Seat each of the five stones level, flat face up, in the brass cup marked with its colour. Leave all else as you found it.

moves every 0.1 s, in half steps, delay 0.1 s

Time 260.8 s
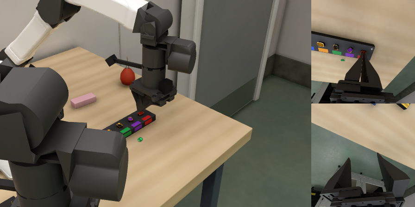C533 R463607320500600501514499599075 L497626442498600502570500572003

hold
hold
hold
L506460471493494488520
L508452440486486482500
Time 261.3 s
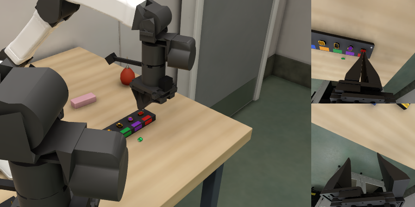C533 R463607320500600501514499599075 L497625442499600501570500572004

L517450386475480470500
L528458342467476462500
L526488339468480460500
L522518361475484464500
L515532409482488476500
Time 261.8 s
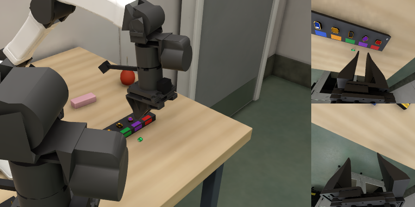C533 R463607321500600501514499599075 L498624424512599493565498576023

L504538457493492488500
L499526487497496495500
L500508500499496498500
hold
hold
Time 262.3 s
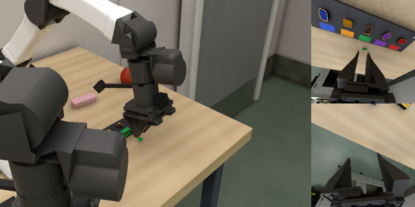C533 R463607320500600501514499599075 L498629419515598490563498578023

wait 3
L505506504502496494500
L509518505502492492500
L509524505
L507524506502494494500
L502536507504496499500
L496548507507498506500
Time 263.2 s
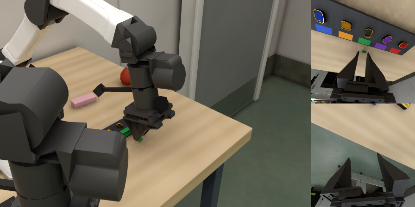C533 R463607320500600501514499599075 L498632420515598492561497579023

L493548509509498507500
L493548510508498508500
L493544510
hold
hold
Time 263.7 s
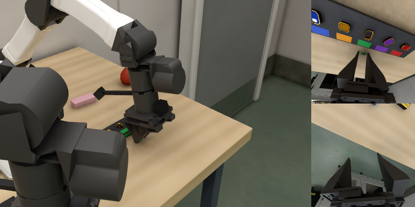C533 R463607320500600501514499599075 L498634420515599492561497579023

L493538509507498506497
hold
hold
L495538511509498507497
hold
L495538511509498507497
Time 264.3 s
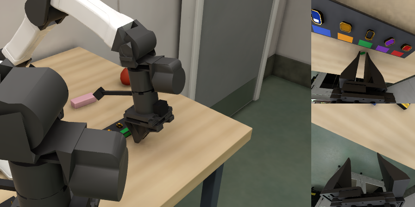C533 R463607320500600501514499599075 L497634419515599492561498579017

hold
L497538512509498505497
hold
L496538513
L496538513509498505496
L496538513509498505509
hold
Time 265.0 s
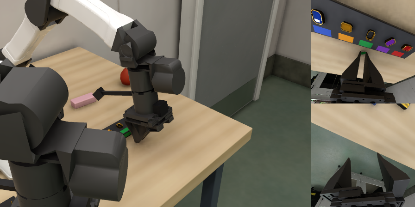C533 R463607320500600501514499599075 L497634419514599491561498579013

hold
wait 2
L502484509503484497500
L506436508497468489500
L503412511491438481500
L496398515487410473500
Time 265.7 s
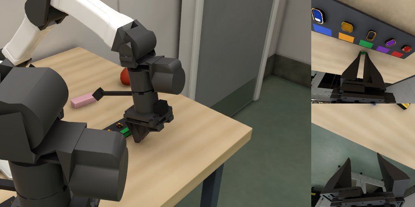C533 R463607320500600501514499599075 L497634419515599492558497582014

L488396521483386464500
L480414528485372458500
L477448531489366459500
L472480534494366461500
L469502537500370463500
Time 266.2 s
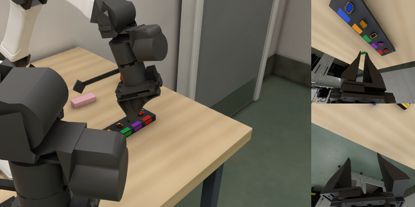C533 R463607320500600501514499599075 L493620423532595499509498600014

L464512533505378466500
L467510528507396469500
L477508523508414471500
L482506520506440479500
L484504518506462487500
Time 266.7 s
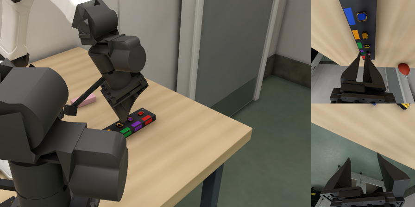C533 R463607320500600501514499599075 L486624427538590522455497589014

L486500515504480493500
L489496511503492497500
L492492508503498497500
hold
hold
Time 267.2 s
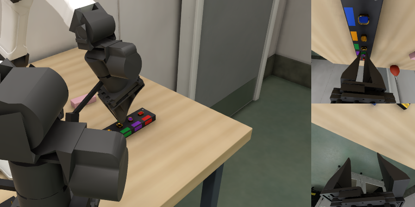C533 R463607320500600501514499599075 L485626429537589528445497583014

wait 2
L498492499502504494500
L500496494500506492500
L497510495504508495500
L497522497504506499500
L499520498
L500518500
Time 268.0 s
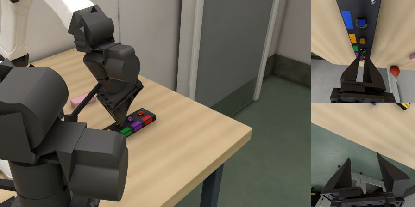C533 R463607320500600501514499599075 L484627428538588528446496584014

L499516502
L497516503506504502500
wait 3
L497516503506502502510
L497516503506502502506
hold
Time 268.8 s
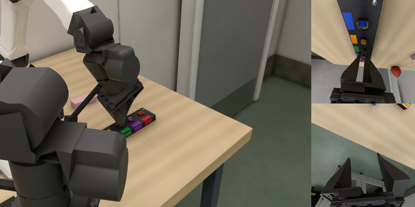C533 R463607320500600501514499599075 L485627428538588527447497585014

hold
hold
hold
L491508502499502512500
L480498497488504530500
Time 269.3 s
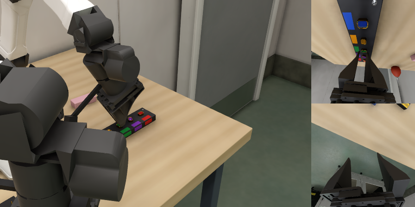C533 R463607320500600501514499599075 L485627428538588527447497585020

L471490494473504553500
L466482486457504571500
L476480489449502577500
L481490493450500573500
L480502497460500561500
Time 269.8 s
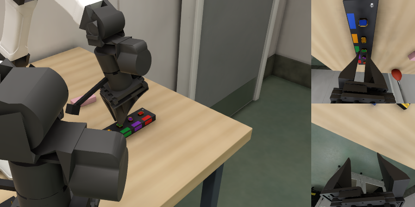C533 R463607320500600501514499599075 L485625428519597514447498585020

L480512497
L485512496483502531500
L493508494491502516500
L500504494
hold
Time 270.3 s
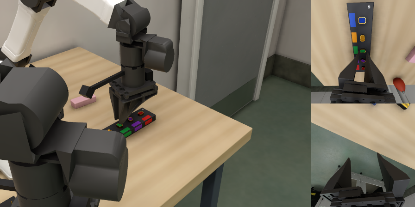C533 R463607320500600501514499599075 L484626428499600502447498585020

hold
hold
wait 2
L504512499499502504487
L506518500
L499526502502502509500
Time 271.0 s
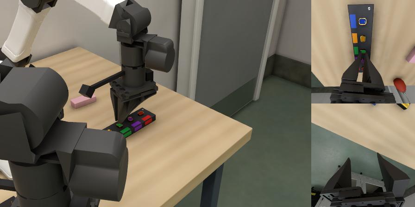C533 R463607320500600501514499599075 L484626428498600501447498585003

L494534507503500511500
L490542507504500514500
L488546507504500514500
L490544507504500514500
hold
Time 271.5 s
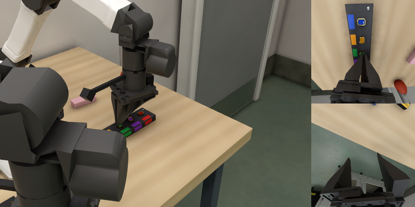C533 R463607320500600501514499599075 L483628428496600502447496585003

hold
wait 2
L497502503501500504500
L504466499495500496500
L505458497495500495500
hold
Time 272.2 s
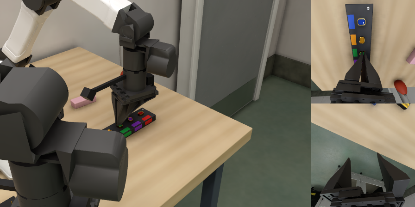C533 R463607320500600501514499599075 L483628428495600501447496585003

L507460496
hold
L505464497495502495540
L497450503497502497540
L489430509498502499540
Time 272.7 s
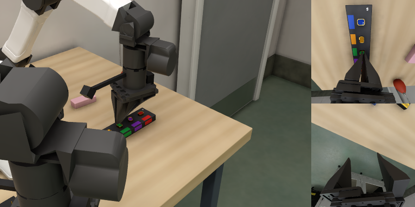C533 R463607320500600501514499599075 L483627428495600502447496585007

L488396521498502499540
L491366531499502496528
L497360541499502489500
L501372548498502485500
L495406548
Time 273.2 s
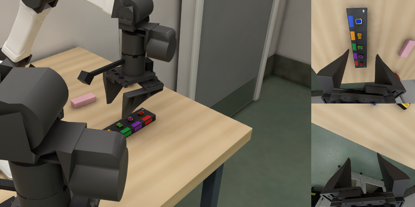C533 R463607320500600501514499599075 L483616430495600501448496585075

L488444544502500494500
L489472532
hold
L494492513
hold
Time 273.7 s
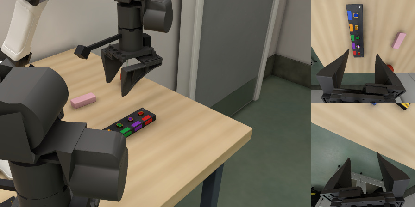C533 R463607320500600501514499599075 L482606435499600500447499585075

L495492511
hold
hold
hold
hold
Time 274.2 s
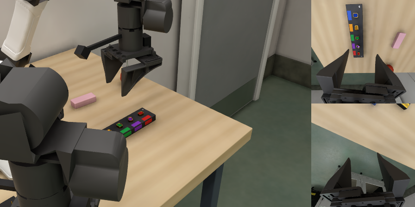C533 R463607320500600501514499599075 L482606435499600500447499585075

hold
hold
hold
hold
hold
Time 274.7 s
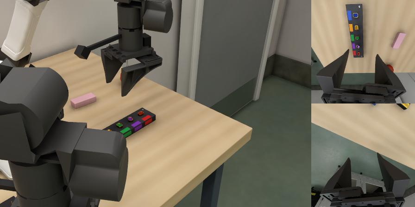C533 R463607320500600501514499599075 L482606435499600500447499585075

done
